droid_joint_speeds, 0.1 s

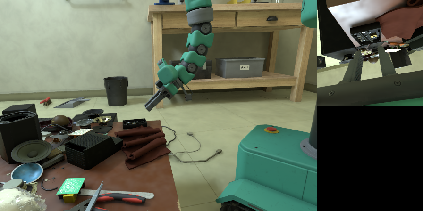R joints 10 29 -14 25 -33 -19 0, 567 206 74, 44 61 -65, -78 62 5, 30. Torso joints 78. Camera 57 726 286, 64 -72 -28, -76 -65 -3

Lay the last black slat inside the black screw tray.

[-0.01, -0.01, 0.00, 0.02, 0.02, -0.02, -0.03, 0.72, 0.000]
